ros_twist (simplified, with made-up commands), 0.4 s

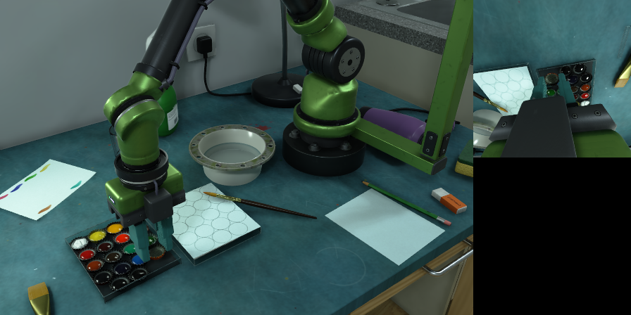R 436 63 45, 0 0 -100, 100 -2 0, 27. Camera 654 544 525, -52 -66 -54, -78 62 -1

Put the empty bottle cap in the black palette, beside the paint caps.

twist: {linear: {x: 0.004, y: -0.003, z: -0.009}, angular: {x: 0.00, y: 0.00, z: 0.00}}
gripper: {position: 0.025}
